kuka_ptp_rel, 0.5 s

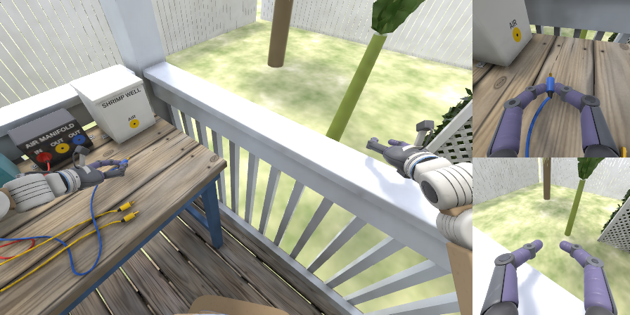R joints 15 17 -3 113 -16 -60 119, 566 -308 987, 91 0 -42, 0 -100 1, 27, tips 0 -22 146, 0 22 147. L joints -15 50 10 102 -30 -13 141, 454 450 867, 83 -18 -53, -22 -98 0, 8, tips 0 11 145, 0 -14 146. Torso joints 511. Base. Head 10 48. Camera 96 15 1379, 66 11 -75, 17 -99 0

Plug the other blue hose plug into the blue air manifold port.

R: GRIP(27.4)
L: PTP_REL {A1 2.52, A2 -7.83, A3 -0.22, A4 4.86, A5 10.05, A6 -21.63, A7 1.19}
L: GRIP(0.0)
L: SET_thumb({thumb_x 0.0, thumb_y -1.8, thumb_z -1.3})
L: SET_index({index_x 0.0, index_y 2.2, index_z -1.9})
